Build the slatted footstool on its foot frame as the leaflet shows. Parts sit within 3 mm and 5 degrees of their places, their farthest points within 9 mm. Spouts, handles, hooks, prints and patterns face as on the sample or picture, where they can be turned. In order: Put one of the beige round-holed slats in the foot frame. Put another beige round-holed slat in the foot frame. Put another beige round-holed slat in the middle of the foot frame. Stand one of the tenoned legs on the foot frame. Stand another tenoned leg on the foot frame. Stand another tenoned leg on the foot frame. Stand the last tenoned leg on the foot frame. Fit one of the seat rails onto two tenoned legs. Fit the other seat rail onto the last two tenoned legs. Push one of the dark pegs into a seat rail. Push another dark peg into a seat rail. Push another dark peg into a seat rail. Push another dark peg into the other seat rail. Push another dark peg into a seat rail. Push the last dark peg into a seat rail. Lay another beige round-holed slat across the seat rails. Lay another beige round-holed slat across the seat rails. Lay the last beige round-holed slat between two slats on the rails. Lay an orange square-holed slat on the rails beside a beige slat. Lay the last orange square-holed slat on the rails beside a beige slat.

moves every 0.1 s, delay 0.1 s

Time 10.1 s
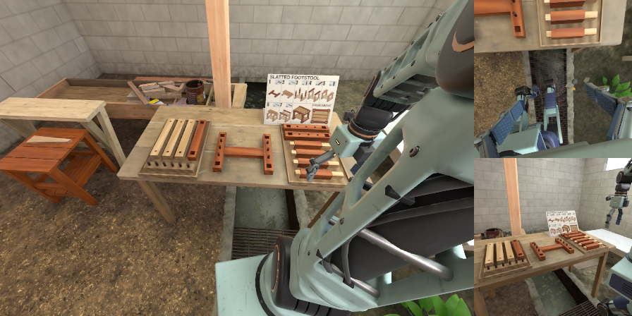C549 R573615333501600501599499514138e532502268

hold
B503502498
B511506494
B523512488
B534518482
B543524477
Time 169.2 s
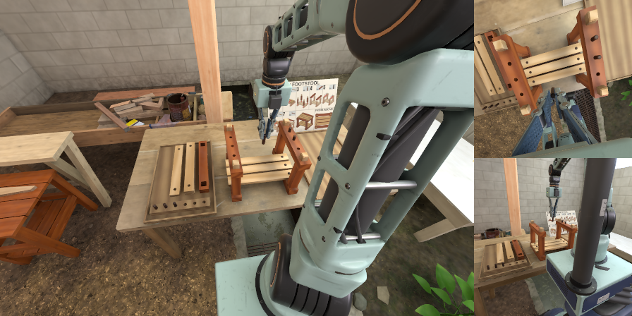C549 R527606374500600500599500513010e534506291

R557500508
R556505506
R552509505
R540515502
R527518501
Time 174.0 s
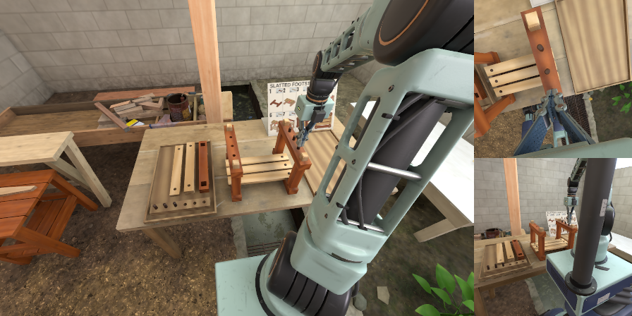C549 R561620377501600501599499514000e546511299

R475480499
R458485498500500500526
R449491496
R446496494
R446500493
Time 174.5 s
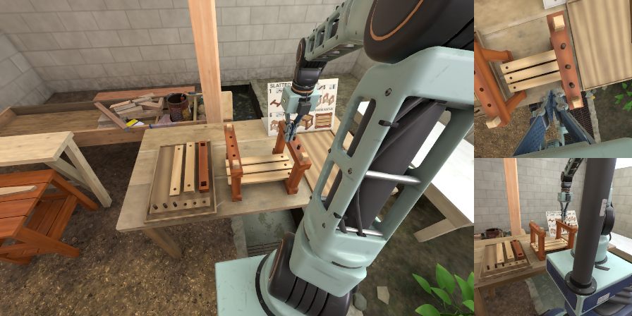C549 R545613376501600501599499514007e539508295

R446503492
R446504490e491499498
R447505489
R447508488
R447509487
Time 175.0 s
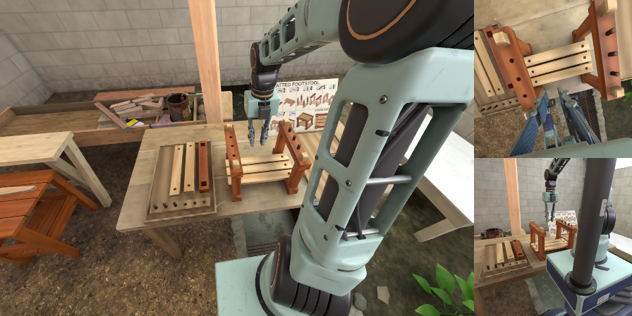C549 R515614372501600501599499514026e533507293

R447510486
R450511485
R451513484
R449515483
R451516483500501501500
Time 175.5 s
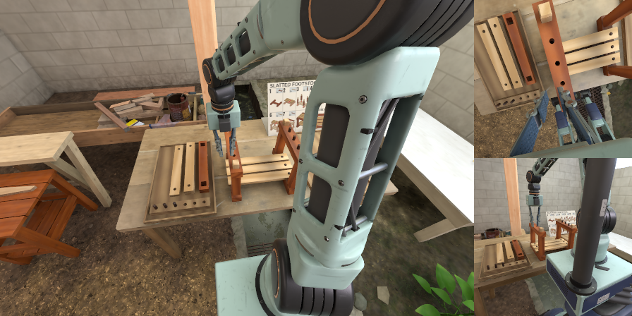C549 R487620364501600501599499514026e526508297

R452517482
R454518481
R455520480
R455523480
R456526479
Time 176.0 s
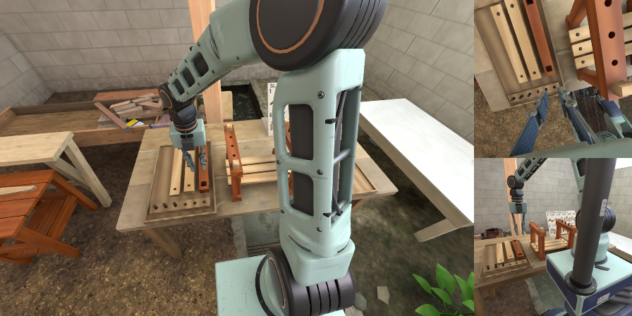C549 R461629354500600501599500513026e515512304

R458529479e474516517
R463532480
R468537482
R474540484
R483537488
